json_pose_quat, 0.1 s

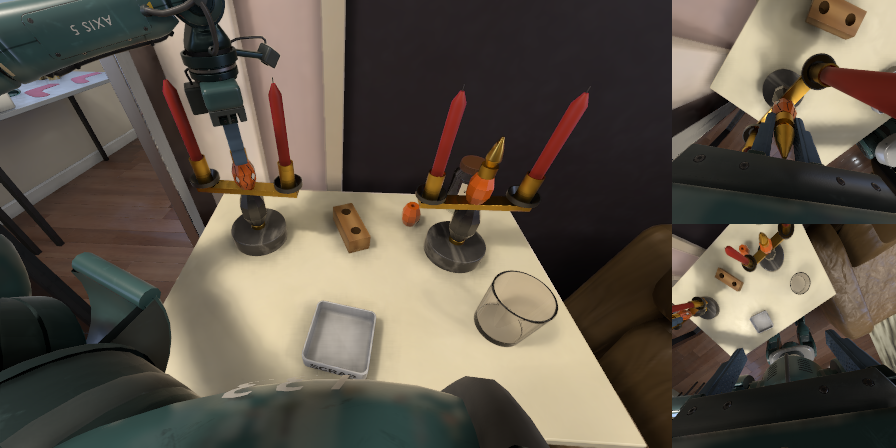R 351 -34 492, 0 0 -100, 0 -100 0, 110. L 409 369 210, 0 -1 -100, -65 -76 0, 25. Base. Head 26 45. Camera 103 35 454, 64 31 -70, 43 -90 0
{"right": {"position": [0.351, -0.034, 0.492], "rotation": [0.000, 1.000, 0.000, 0.000], "gripper": 0.110}, "left": {"position": [0.409, 0.369, 0.210], "rotation": [0.003, 0.938, -0.347, 0.003], "gripper": 0.025}, "base": [0.000, 0.000, 0.000], "head": [0.449, 0.780]}

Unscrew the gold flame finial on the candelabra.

{"left": {"position": [0.408, 0.368, 0.210], "rotation": [0.002, 0.992, -0.123, 0.004], "gripper": 0.019}}
